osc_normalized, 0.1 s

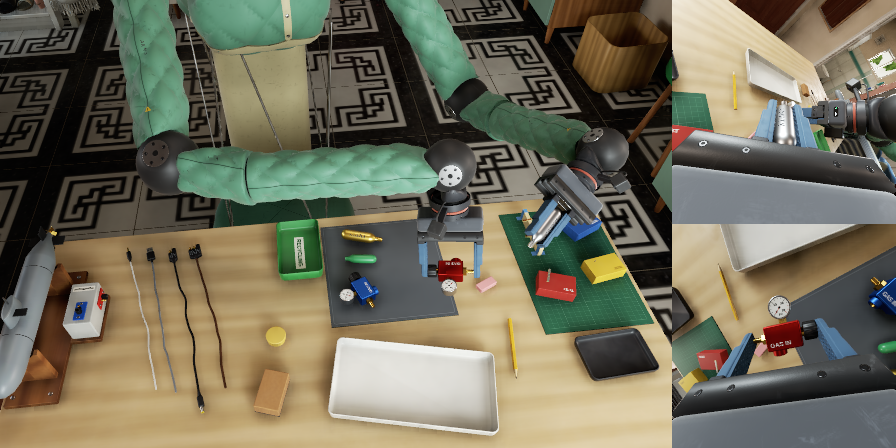R 835 220 91, 35 1 -94, -37 -92 -15, 82. L 851 368 163, 52 -80 -30, -56 -59 58, 21. Camera 1373 -118 920, -64 15 -76, 24 97 -2

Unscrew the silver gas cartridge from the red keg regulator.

[-0.023, -0.020, -0.020, -0.034, -0.010, 0.063, -0.32, 0.000, 0.000, 0.000, 0.000, 0.000, 0.000, 1.00]
